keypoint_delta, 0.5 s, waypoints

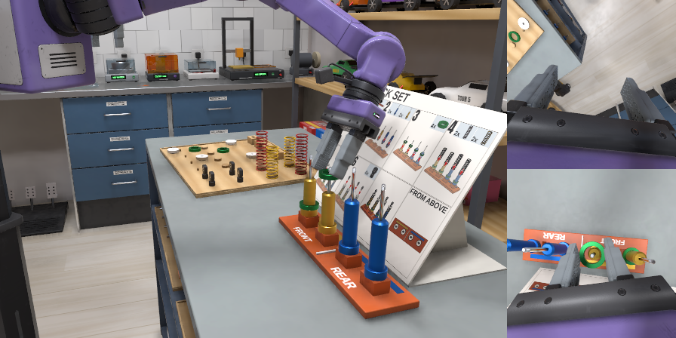R 130 242 747, -43 86 -27, -54 0 84, 37. L -464 67 1484, 0 100 0, -88 0 48, 94. Base. Camera 1220, 0 31 95, 100 0 0

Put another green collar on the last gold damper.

R500556500481500531520500469 L500500500 B500500500
